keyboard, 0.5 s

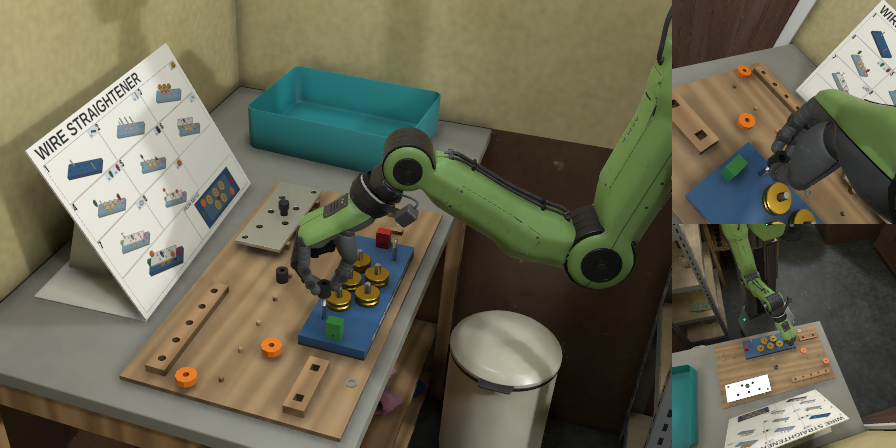R -2 714 926, -1 100 -1, -100 -1 2, 11, tips 16 33 124, 24 59 126, 6 59 125, -10 43 55. Base. Camera 808, 1 55 83, 100 -2 0

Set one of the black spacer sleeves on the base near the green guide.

> f4 x11
